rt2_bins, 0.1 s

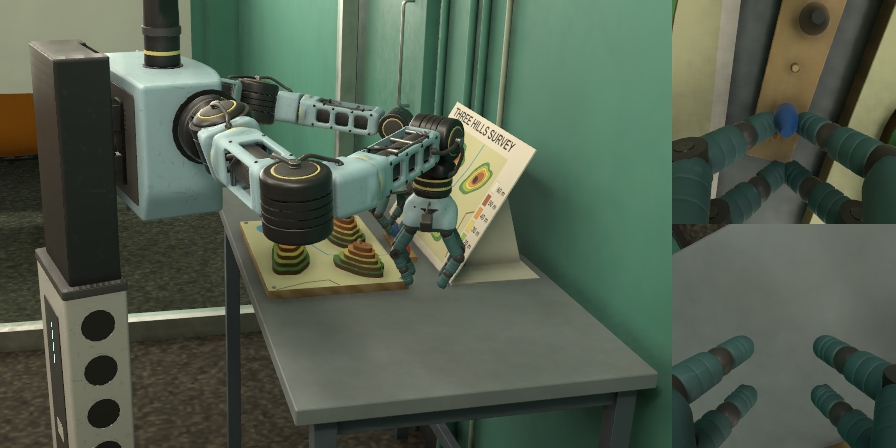R 338 -404 965, 0 0 -100, -78 63 0, 36, tips 19 -26 131, 19 26 131, -19 26 131, -19 -26 131. L 572 67 856, 0 0 -100, -100 5 0, 9, tips 19 14 130, 19 -11 130, -19 -4 130, -19 5 130. Base. Camera -436 -1490 1521, 46 82 -34, 88 -48 3

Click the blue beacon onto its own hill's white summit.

0 128 128 128 128 128 128 171 128 128 128 128 128 128 128 128 128 128 128 128 126 129 142 128 128 128 255 128 128 128 128 128 128 128 128 128 128 128 128 128 128 128
